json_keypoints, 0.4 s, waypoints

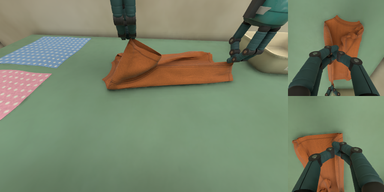R 479 -273 74, 0 0 -100, -100 -8 0, 0, tips 0 0 143, 12 -2 144, -12 1 145. L 459 39 150, 10 1 -99, 99 7 10, 0, tips 0 -2 144, 12 -1 146, -12 0 145. Base. Head 0 49. Camera 186 0 235, 66 0 -75, 0 -100 0
{"right": {"points": [479.6, -273.1, 193.9, 489.3, -272.7, 73.9, 469.3, -274.2, 73.9], "thumb": [0.0, 0.2, 142.9], "index": [11.5, -2.2, 143.6], "middle": [-11.5, 0.6, 144.6]}, "left": {"points": [447.2, 37.5, 269.0, 469.1, 39.2, 150.6, 449.2, 37.9, 148.6], "thumb": [0.0, -1.5, 143.6], "index": [11.5, -1.3, 145.8], "middle": [-11.5, 0.0, 145.4]}, "base": [0.0, 0.0, 0.000], "head": [0.001, 0.851]}

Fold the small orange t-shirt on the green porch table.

{"right": {"points": [506.4, -270.7, 188.4, 509.3, -270.9, 68.0, 489.1, -272.5, 69.2], "thumb": [0.0, 14.7, 133.5], "index": [11.5, -10.7, 138.6], "middle": [-11.5, -11.2, 138.5]}, "left": {"points": [488.6, 39.7, 260.6, 512.0, 41.4, 142.5, 492.2, 40.1, 140.2], "thumb": [0.0, -18.9, 132.9], "index": [11.5, 13.1, 138.1], "middle": [-11.5, 13.7, 138.0]}, "base": [-0.1, 0.0, 0.000]}
